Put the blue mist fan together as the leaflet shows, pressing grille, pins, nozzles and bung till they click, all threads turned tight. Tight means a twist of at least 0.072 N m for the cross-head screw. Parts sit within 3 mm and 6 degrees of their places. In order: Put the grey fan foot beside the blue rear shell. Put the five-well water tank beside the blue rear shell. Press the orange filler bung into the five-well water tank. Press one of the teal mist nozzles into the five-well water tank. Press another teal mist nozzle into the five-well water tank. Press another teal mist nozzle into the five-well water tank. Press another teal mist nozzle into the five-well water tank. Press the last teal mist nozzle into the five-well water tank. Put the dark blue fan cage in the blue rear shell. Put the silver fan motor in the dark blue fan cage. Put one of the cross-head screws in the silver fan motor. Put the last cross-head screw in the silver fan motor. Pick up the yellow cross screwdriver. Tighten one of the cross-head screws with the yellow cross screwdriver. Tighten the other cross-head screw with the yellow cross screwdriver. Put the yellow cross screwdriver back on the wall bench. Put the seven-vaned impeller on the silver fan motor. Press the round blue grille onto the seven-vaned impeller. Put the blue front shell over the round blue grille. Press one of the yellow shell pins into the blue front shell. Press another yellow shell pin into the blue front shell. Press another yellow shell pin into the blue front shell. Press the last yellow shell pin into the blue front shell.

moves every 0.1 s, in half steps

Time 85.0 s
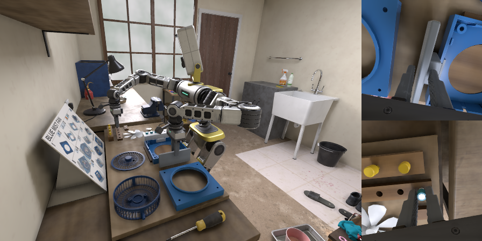C522 R398618517500600500449500586014e430543579 L499612424501600501460500592024e567555400

R508422497
R521428492
R536448486
R561470476
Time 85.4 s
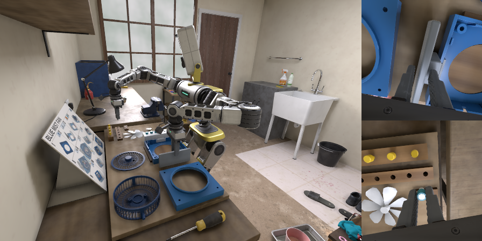C522 R403604516500600500449500586014e432536580 L499612424501600501460500592024e567555400

R583484467e511470491
R595492462
R598496461
R598498461
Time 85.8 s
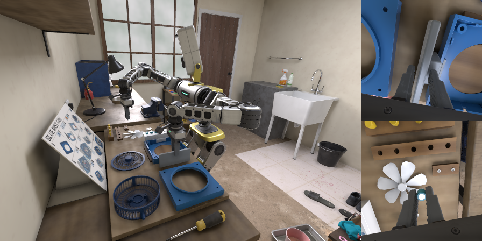C522 R422601508500600500449500586014e434530577 L499612424501600501460500592024e567555400

R598498461
R598496461
R598496461
R598496461
